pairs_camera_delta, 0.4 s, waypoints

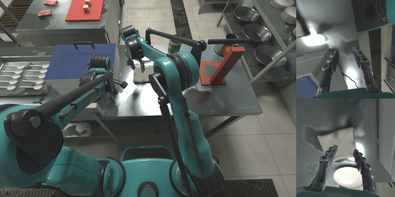R -63 -190 906, 10 44 89, -90 -34 28, 55. L -182 -10 770, -1 47 88, -3 88 -47, 47. Camera 798, 0 -47 -88

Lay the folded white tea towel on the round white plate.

R: position x=+25 y=+27 z=-14 rotation rx=+6.5 ry=+11.5 rz=+35.7 | L: position x=+0 y=-1 z=+0 rotation rx=-0.6 ry=+0.1 rz=+0.0
